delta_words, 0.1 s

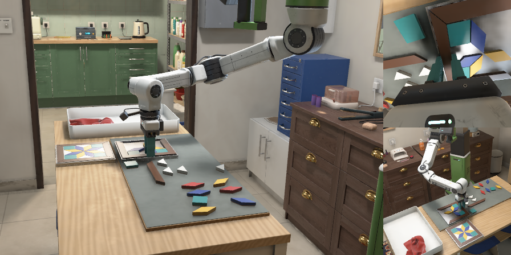R -134 526 1471, 0 100 0, -28 0 96, 23. Base. Camera 565, 1 28 96, 100 -2 0

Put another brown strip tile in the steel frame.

R down 1 tipaway 0 open 15 B500500500
